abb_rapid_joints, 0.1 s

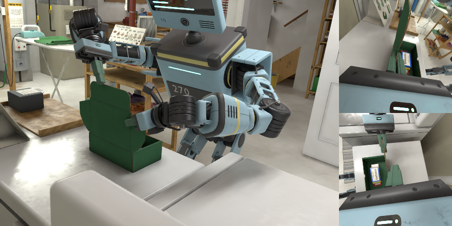R joints 126 9 -65 61 96 -81 -43, 633 39 278, 18 59 -79, 97 3 25, 0. L joints 105 43 -67 75 135 -69 -65, 609 148 169, 1 -91 -41, -100 -2 3, 2. Torso joints 384. Base. Camera 1234 807 517, -73 -60 -33, -65 76 7
T_ROB_R: MoveAbsJ [125.6,9.4,-64.6,60.5,96.0,-80.7,-43.2], vmax, fine, tool0;
T_ROB_R: g_MoveTo 0.0;
T_ROB_L: MoveAbsJ [104.9,42.6,-66.6,74.5,134.9,-68.9,-65.3], vmax, fine, tool0;
T_ROB_L: g_MoveTo 2.4;
Set_torso [384.1];
Set_base [0.0,0.0,0.0];

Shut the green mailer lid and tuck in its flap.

T_ROB_R: MoveAbsJ [122.2,11.6,-65.4,66.9,93.5,-78.1,-40.2], vmax, fine, tool0;
T_ROB_R: g_MoveTo 0.4;
T_ROB_L: MoveAbsJ [104.9,42.7,-66.6,74.7,134.9,-68.9,-65.3], vmax, fine, tool0;
T_ROB_L: g_MoveTo 0.0;
